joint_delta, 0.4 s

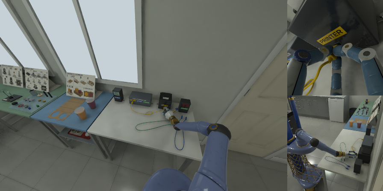R joints 31 81 41 88 -42 -42 144, 763 92 48, 89 42 -17, -4 -30 -95, 6, tips 0 -11 147, 8 0 141, -10 9 144. Torso joints 542. Base. Camera 24 168 779, 77 16 -62, 20 -98 0

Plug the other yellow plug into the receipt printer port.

R503524512475472505534494t500516491i492496495m513485490
